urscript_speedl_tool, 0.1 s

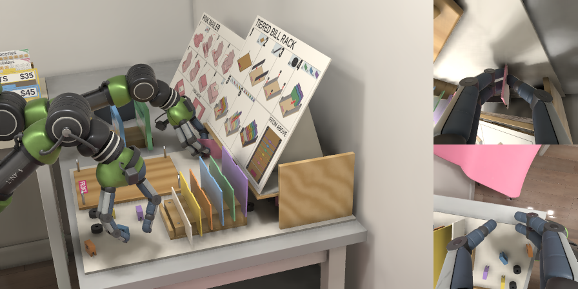R -182 597 972, 13 97 -22, -86 0 -51, 31, tips 0 -25 145, 12 23 146, -12 23 146. L -66 663 1450, 49 81 -32, 47 6 88, 0, tips 0 8 145, 12 -7 145, -12 -5 145. Base. Camera 691, -2 41 91, 100 5 0

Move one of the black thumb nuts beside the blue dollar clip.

speedl(in_tool([0.000, 0.000, 0.000, 0.00, 0.00, 0.00]), a=5) # right
rq_move(192) # right
set_thumb([0.000, 0.000, 0.000]) # right
set_index([0.000, 0.000, 0.000]) # right
set_middle([0.000, 0.000, 0.000]) # right
speedl(in_tool([0.020, -0.021, -0.013, 0.24, 0.01, 0.39]), a=5) # left
rq_move(254) # left
set_thumb([0.000, 0.000, 0.000]) # left
set_index([0.000, 0.000, 0.000]) # left
set_middle([0.000, 0.000, 0.000]) # left
set_base([0.000, 0.000, 0.00])
